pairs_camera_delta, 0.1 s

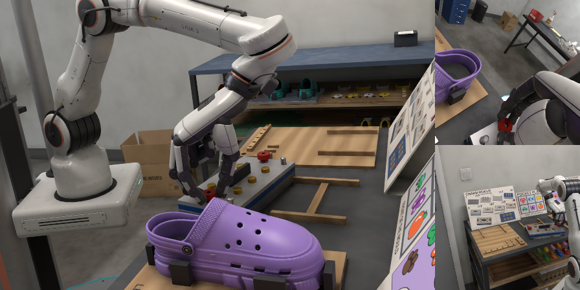R -14 86 884, 12 95 30, -99 12 1, 17, tips 18 47 176, 34 84 178, 8 88 178, -14 61 80, -31 60 72. Base. Camera 1224, -11 -94 -31

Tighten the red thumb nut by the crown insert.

position x=+0 y=+0 z=+1 rotation rx=+2.2 ry=+11.7 rz=+3.9 grip=-14 thumb thumb_x=+11 thumb_y=+28 thumb_z=-10 index index_x=-3 index_y=-14 index_z=-5 middle middle_x=+0 middle_y=-15 middle_z=-6 ring ring_x=+0 ring_y=+0 ring_z=+0 little little_x=+1 little_y=-1 little_z=+1 | base forward=+0 left=+0 turn_left=+0.0
